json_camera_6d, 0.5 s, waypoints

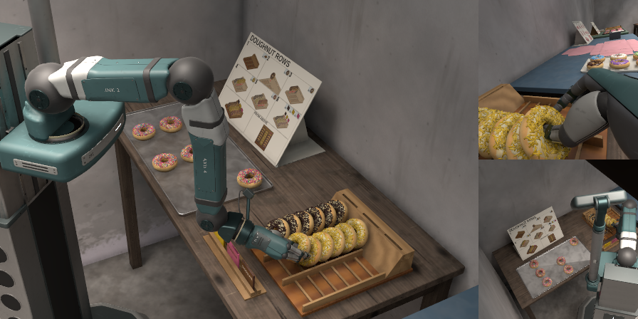R 151 223 1503, 75 29 60, 49 37 -79, 12, tips 15 27 124, 15 65 126, 6 44 67. Base. Camera 1903, 1 -82 -57
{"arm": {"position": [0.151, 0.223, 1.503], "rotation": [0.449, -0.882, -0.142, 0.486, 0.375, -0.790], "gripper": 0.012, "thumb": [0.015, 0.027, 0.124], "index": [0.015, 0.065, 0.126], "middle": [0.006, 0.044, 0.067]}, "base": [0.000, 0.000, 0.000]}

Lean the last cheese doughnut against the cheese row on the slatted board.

{"arm": {"position": [0.149, 0.247, 1.517], "rotation": [0.450, -0.880, -0.150, 0.483, 0.381, -0.789], "gripper": 0.000, "thumb": [0.016, 0.031, 0.123], "index": [0.015, 0.061, 0.125], "middle": [0.007, 0.045, 0.066]}, "base": [0.000, 0.000, 0.001]}
